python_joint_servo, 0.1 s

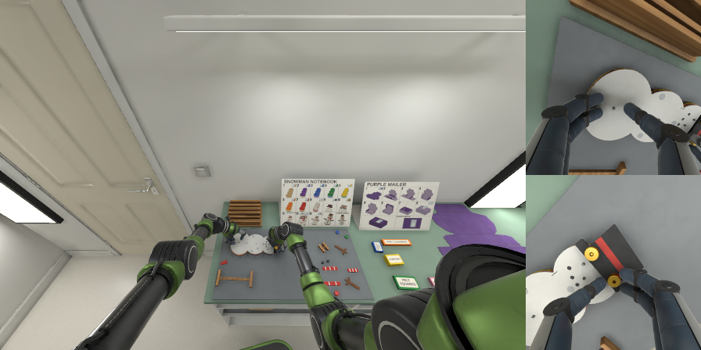R joints 1 5 79 31 -58 125, 540 -183 911, -2 -1 -100, -73 -68 2, 18, tips 0 -18 146, 12 16 146, -12 16 147. L joints -10 45 10 62 -62 66, 628 14 909, 1 -21 -98, 2 -98 21, 28, tips 0 23 145, 12 -22 147, -12 -22 147. Torso joints 838. Base. Camera 115 -18 1849, 72 -16 -68, -21 -98 0
right.servo_j([0.019, 0.096, 1.371, 0.544, -1.012, 2.187])
right.gripper.move(0.018)
right.move_thumb(0.000, -0.018, 0.146)
right.move_index(0.012, 0.016, 0.146)
right.move_middle(-0.012, 0.016, 0.147)
left.servo_j([-0.167, 0.782, 0.179, 1.075, -1.074, 1.150])
left.gripper.move(0.028)
left.move_thumb(0.000, 0.023, 0.145)
left.move_index(0.012, -0.022, 0.147)
left.move_middle(-0.012, -0.022, 0.147)
torso.move(0.838)
base.move(0.000, 0.000, 0.000)

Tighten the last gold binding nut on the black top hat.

right.servo_j([0.067, 0.219, 1.213, 0.706, -1.427, 1.522])
right.gripper.move(0.019)
right.move_thumb(0.000, -0.019, 0.146)
right.move_middle(-0.012, 0.018, 0.147)
left.servo_j([-0.166, 0.764, 0.210, 1.071, -1.083, 1.163])
left.gripper.move(0.031)
left.move_index(0.012, -0.023, 0.147)
left.move_middle(-0.012, -0.026, 0.147)
